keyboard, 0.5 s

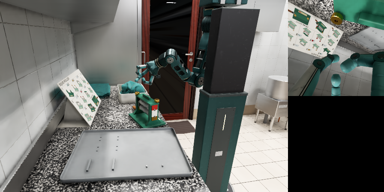R -40 264 1041, -78 59 -19, 16 -11 -98, 10, tips 0 0 152, 17 10 113, -17 10 112. Base. Camera 1358, 0 33 94, 100 -1 0

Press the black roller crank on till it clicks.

> x1 B -144 -1 0.9
